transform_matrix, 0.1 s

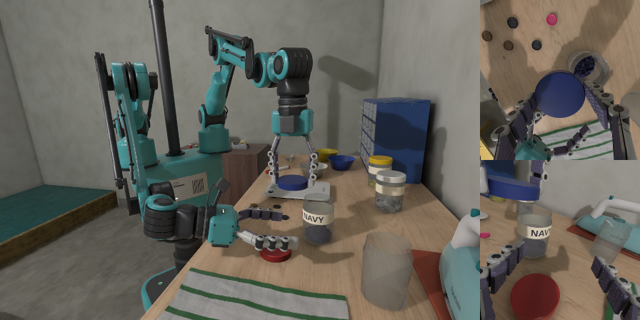R 740 -35 72, 45 87 -20, 89 -46 0, 100. L 687 42 152, -1 0 -100, 86 51 -1, 73. Camera 1093 -366 349, -81 53 -25, 55 83 -6
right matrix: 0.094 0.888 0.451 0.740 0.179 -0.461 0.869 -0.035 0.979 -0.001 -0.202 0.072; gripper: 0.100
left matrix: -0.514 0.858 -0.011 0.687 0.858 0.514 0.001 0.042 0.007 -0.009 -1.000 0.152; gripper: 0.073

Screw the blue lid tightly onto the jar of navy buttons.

right matrix: 0.066 0.949 0.309 0.709 0.191 -0.316 0.929 -0.006 0.979 -0.002 -0.202 0.068
left matrix: -0.514 0.858 -0.003 0.724 0.858 0.514 0.002 0.073 0.004 -0.002 -1.000 0.139; gripper: 0.063
